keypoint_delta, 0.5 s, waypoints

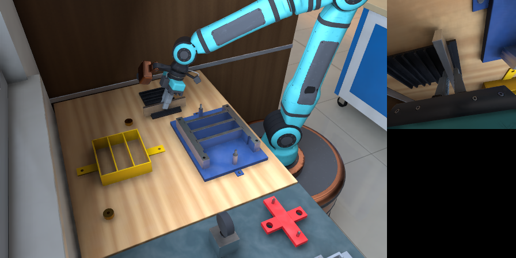R -111 727 973, -36 92 -15, 40 1 -92, 12. Camera 765, 0 66 75, 100 0 0

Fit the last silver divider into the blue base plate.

R506447495504499486494499508
